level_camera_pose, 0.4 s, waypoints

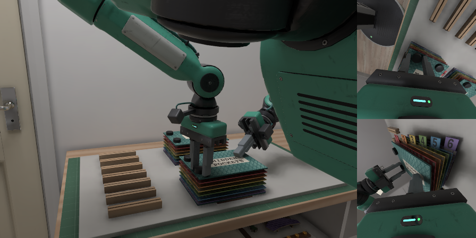R 175 272 664, -63 49 -60, 50 85 17, 0. L 59 271 565, 0 100 0, -59 0 80, 32. Base. Camera 1211, 1 26 97, 100 -2 0
R544568416437549440550585517000 L515568391500600500441500580032 B500500500

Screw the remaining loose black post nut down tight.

R544569416437550440551584517000 L514568391500600501400500509032
